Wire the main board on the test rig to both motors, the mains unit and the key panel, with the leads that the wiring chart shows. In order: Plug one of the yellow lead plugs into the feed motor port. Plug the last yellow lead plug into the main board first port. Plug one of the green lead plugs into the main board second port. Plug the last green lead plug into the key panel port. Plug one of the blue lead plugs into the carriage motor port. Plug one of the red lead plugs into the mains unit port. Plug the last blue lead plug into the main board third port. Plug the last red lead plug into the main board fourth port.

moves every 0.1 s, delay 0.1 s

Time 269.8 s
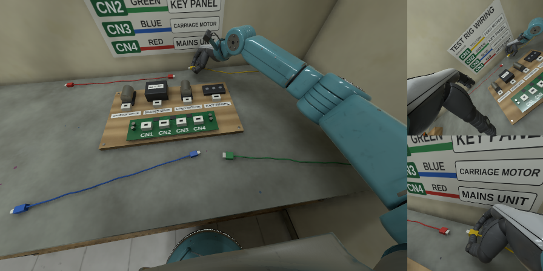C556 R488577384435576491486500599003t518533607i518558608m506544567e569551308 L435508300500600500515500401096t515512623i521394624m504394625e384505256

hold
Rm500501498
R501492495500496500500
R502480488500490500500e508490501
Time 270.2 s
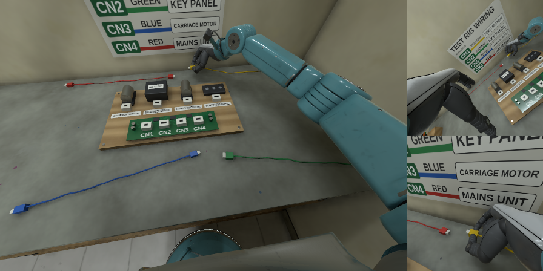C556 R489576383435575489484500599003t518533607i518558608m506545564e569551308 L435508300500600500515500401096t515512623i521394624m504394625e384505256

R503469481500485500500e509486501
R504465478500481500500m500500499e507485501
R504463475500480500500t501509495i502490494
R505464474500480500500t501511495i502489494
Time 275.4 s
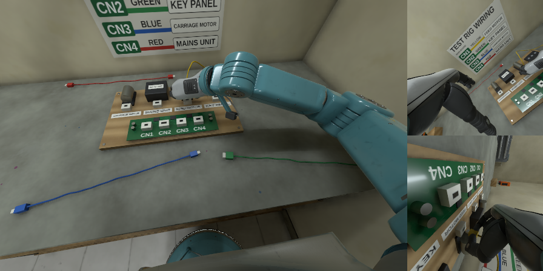C556 R485573343488563577401499485003t519533607i518558608m506545563e583559302 L435509300500600500515500401096t515512623i521394624m504394625e384505256

hold
hold
R500503498502498499500
R501506496503497499500
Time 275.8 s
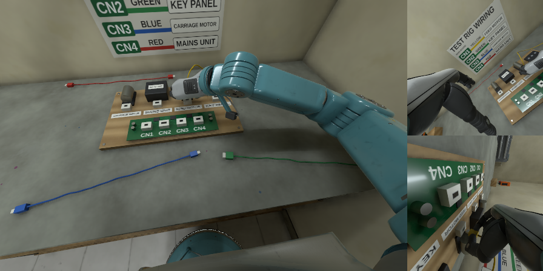C556 R485573343487562577401499484003t519533607i518558608m506545563e584559302 L435509300500600500515500401096t515512623i521394624m504394625e384505256

R501506497502497499500
hold
R499502501
R498502501
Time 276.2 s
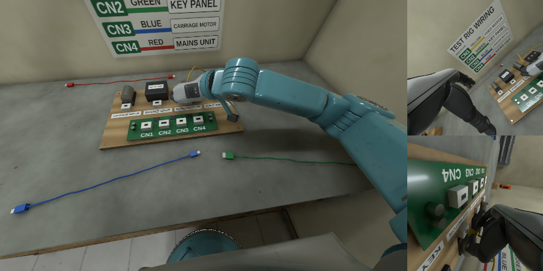C556 R485575342486561578402501481003t519533607i518558608m506545563e585560302 L435509300500600500515500401096t515512623i521394624m504394625e384505256

R498501501
R498501502500501500500
R499502501500504502500i502492495
R501504499500506503500t501509496i502490495
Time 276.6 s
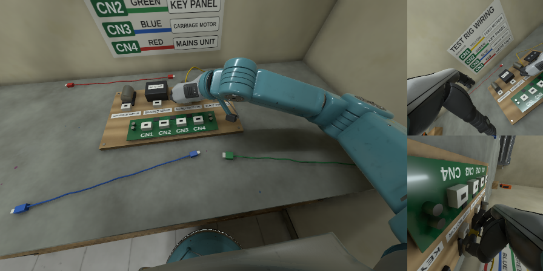C556 R485575343487561578401500484003t518533606i518558608m506545563e584561302 L435509300500600500515500401096t515512623i521394624m504394625e384505256

R501505499500501503500t501511495i502489494
R500505499499495502500t501512494i502488493e508499498
R500506500499497502500t502514493i503486492e506500499
R500506500499503501500t503515492i503485491
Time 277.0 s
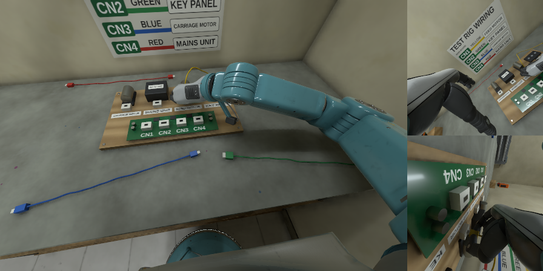C556 R485575342483560578402496482003t517533606i518558609m506545563e586561301 L435509300500600500515500401096t515512623i521394624m504394625e384505256

hold
R500505500500502500500i503485490
hold
hold
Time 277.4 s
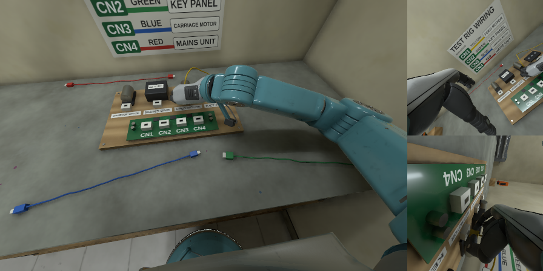C556 R485576342486560579401495486003t517534606i519558609m506545563e585562301 L435508300500600500515500401096t515512623i521394624m504394625e384505256

hold
R501505500499500500500
R501505500498500501500
R501507500
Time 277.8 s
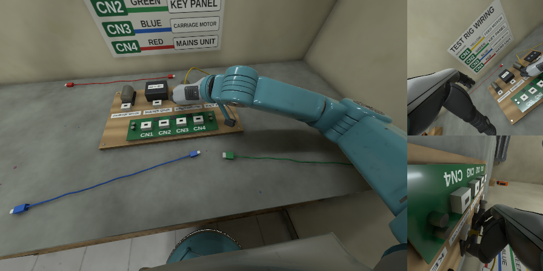C556 R485576342485561578401494486003t517534606i519558609m506545563e585562301 L435508300500600500515500401096t515512623i521394624m504394625e384505256

R500509500
R500509500
R500508500
hold
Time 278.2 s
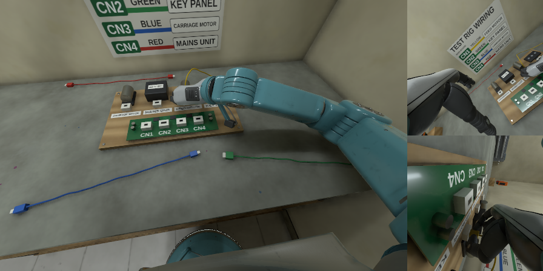C556 R485577342485561578401494486003t517534606i519558608m506545563e585563300 L435508300500600500515500401096t515512623i521394624m504394625e384505256

R500508500
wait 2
R500504501499499497500t503508497i501492496
R500500501500497496500t501500500i500499500
R500500501500498497500t500499500i500501500
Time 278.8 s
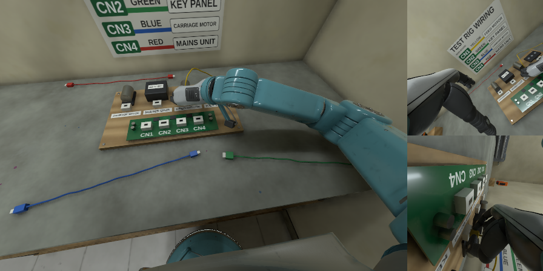C556 R485577342485561578401495485003t516534606i519558609m506545563e585562301 L435508300500600500515500401096t515512623i521394624m504394625e384505256

Rt500498500i500502500
Rt499497500i500502500
R499499501t500497500i500503500
R499496501498500499500t500495500i499506499m500499504
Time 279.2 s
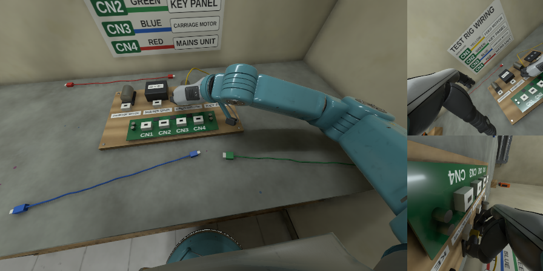C556 R485577342485561578401497484007t516531606i519560609m506545563e585561301 L435508300500600500515500401096t515512623i521394624m504394625e384505256

R500492501497501498500t501498500m500498507
R500490502496501497500m500499508
R500491502495501497500m500500506
R500494501m500501504
